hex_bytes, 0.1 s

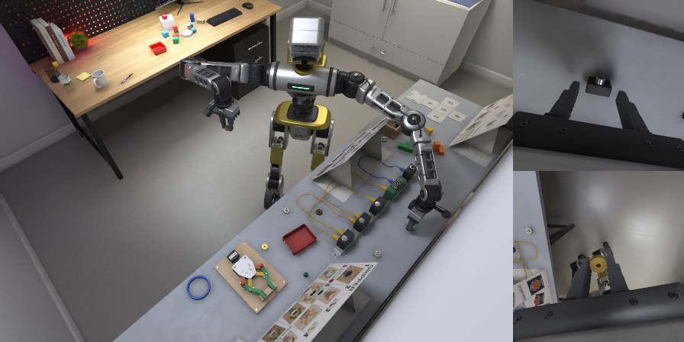R -165 956 1010, 0 100 0, -87 0 50, 25. L 603 1258 711, 0 100 0, -72 0 -69, 58. Base. Camera 1303, -4 78 63, 100 5 0

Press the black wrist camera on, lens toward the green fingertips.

800800800800800800FFF7FA80184C800800800799800800800
